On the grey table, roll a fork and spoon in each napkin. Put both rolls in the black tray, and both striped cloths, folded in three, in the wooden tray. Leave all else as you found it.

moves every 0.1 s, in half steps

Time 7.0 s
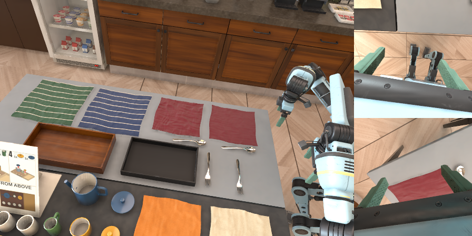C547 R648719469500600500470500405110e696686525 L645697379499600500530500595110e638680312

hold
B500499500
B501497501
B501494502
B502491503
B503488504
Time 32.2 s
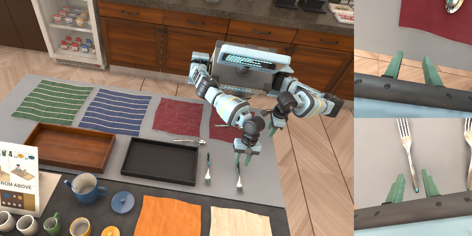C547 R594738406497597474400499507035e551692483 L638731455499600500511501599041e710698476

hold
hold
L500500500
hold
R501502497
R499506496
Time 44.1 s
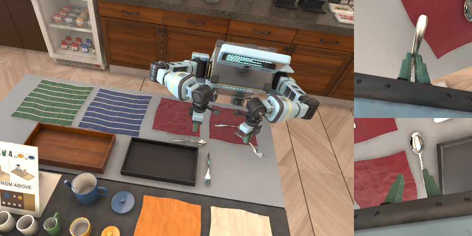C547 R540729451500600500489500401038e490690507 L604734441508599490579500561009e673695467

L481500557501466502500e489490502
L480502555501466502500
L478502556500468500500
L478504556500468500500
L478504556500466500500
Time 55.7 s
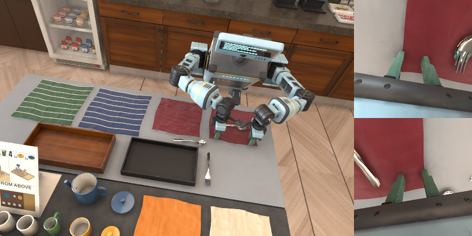C547 R572752458500600500489500401035e516698512 L617750451499600500511500599036e682705492

R501508502 L499508503
R501506504500500500495 L501508504502500499490
R501508504 L500508507
R501506504500500500493 L502508506502500499493
R501506504 L502508506
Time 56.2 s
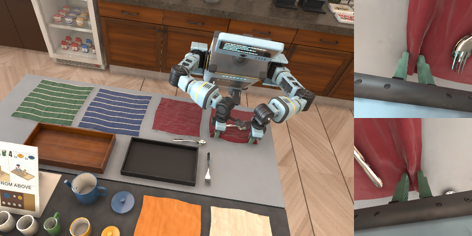C547 R572752459500600499489499401019e516698512 L617750453500600500511501599019e682705492

R501506504500500500496 L502506506502500499496
R501506504 L502508506
R501506504501500502495 L500508507502500499494
R499506506 L500508507
R499506506500500500497 L502508506503500501497
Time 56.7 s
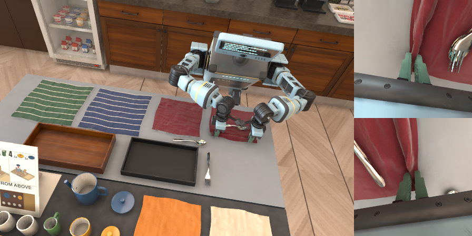C547 R572752460500600499489499401004e515698512 L617750454500600500511500599007e683705492

R499506506 L502508506
R501506504502500499495 L502508506
R502506506 L502508506
R499506506501500502500 L502508506
hold
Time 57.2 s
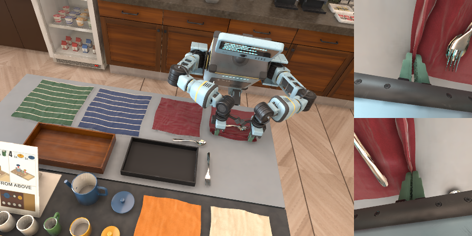C547 R573752462500600499489499401002e514698513 L617750455499600500511500599007e684706492

R498508501
hold
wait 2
R498504501500500500500 L501504502499500498500
R499498503498500501500 L501500502497500499500
R499490503496500501500 L501492502496500501500
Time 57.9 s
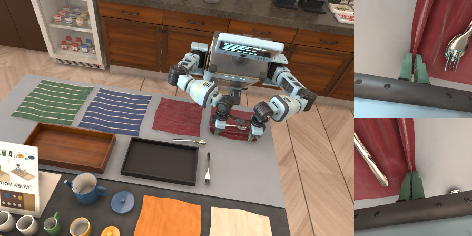C547 R573752462500600499489499401002e514697513 L617750456500600499511501599007e685705492

R501482504493500500500 L502482503493502500500
R500478507491500501500 L500478507490502500500
R500478510489500502500 L501478509488500501500
R501480512488500501500 L502480511487500502500
R502482513488500501500 L502480513487500502500
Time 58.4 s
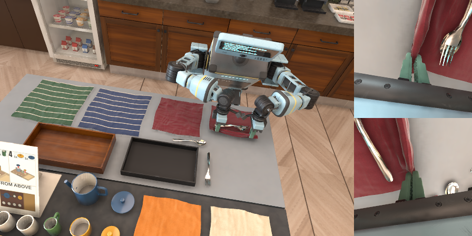C547 R573746464499599490489490401002e511694516 L617744458499599489512511599007e688702494

R501482516487500502500 L501482516487500502500
R502482521485502503500 L502484518487500502500
R503486522485500503500 L504484519486500500500
R503488525487500502500e482494512 L503486522486500500500
R501492523486500500500e480506509 L501492523487500502500
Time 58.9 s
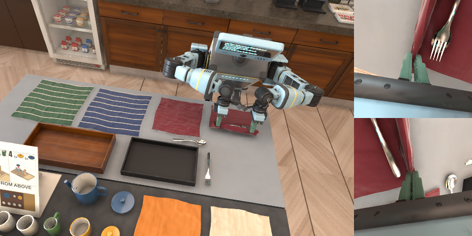C547 R573742470497597476489476404002e507690519 L618740463498597475511525596007e693699496

R501494523486500500500e483508507 L501494523487500502500
R501498523485500503500 L503498522485500503500
R503500522485500503500 L503500522484500501500
R504504524484500501500e491506504 L503502522484500501500e512490507
R501506523482500502500e490518500 L503504522484500501500
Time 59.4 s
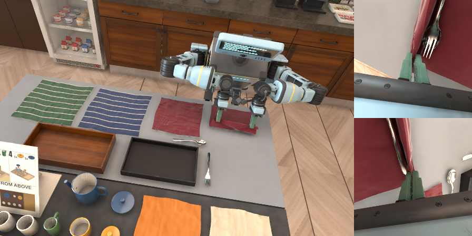C547 R574741476496592462490462408002e503691521 L619739469496592461511539591007e698697498

R501506523482500502500e491512501 L502506521484500501500
R503506522484500501500e497502502 L504506519484500501500
R502508521485500503500 L504506519484500501500
R502508521485500503500 L502506521484500501500
R502512521484500501500 L504512519486500500500
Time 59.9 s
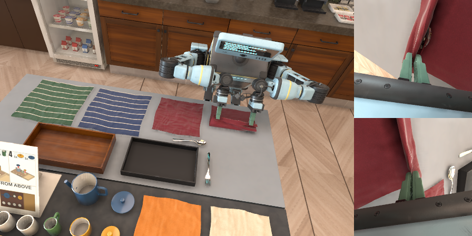C547 R575743483494585448491447415002e501692521 L619741475494585447510553584007e700697498

R502514518484500501500 L502514518487500502500
R501518516487500502500 L503514515487500502500
R500518514489500502500 L502512513487500502500
R501512512491500501500 L501510509491500501500
R500508507 L501508504496500501500
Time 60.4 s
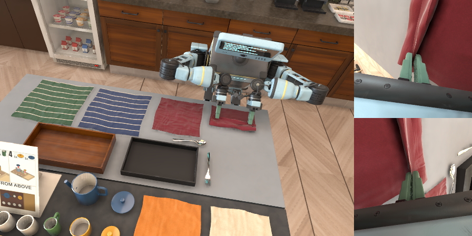C547 R575747487493578437492437423002e502694520 L620744479493577437509563577007e699698498

R501504502497502499500
R500502500
hold
hold
hold
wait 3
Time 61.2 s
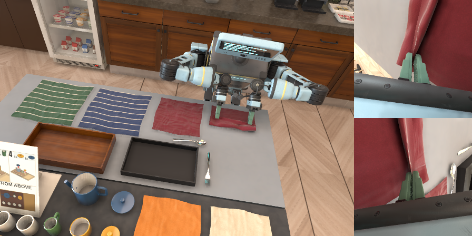C547 R575748487493577437491436423002e503694520 L620745479493577437509564576007e699699498

hold
hold
hold
hold
hold
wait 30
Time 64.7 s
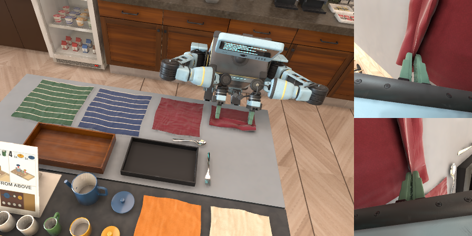C547 R575748487493577437491436424002e503694520 L620745479493577437509564576007e699699498

hold
hold
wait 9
R500500500500500500510 L500500500500500500505
R499500498498500501506
R501498497498498501509
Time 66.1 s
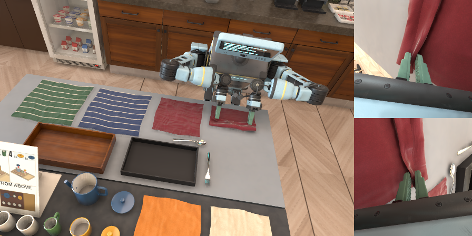C547 R575748487493577436491436424007e503694520 L620745479493577437509564576012e699699498

L499498498
R499498498500500500506 L499498498497500499506
R499496498 L499498498
R500496500500500500505 L500498500500500500506
R500496500 L500496500
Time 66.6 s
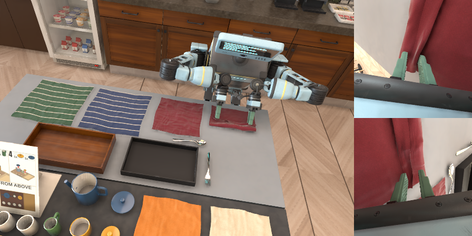C547 R575747487493577436492436424023e502694520 L620744479493577436509564576024e699698498

R500496500 L500494500
R501494502504500499500 L499494503504500499500
R502492506509500499503 L500494507509500499503
R501490512512500499500 L501492512510500500500
R502488518512500499500 L502490518512500499500
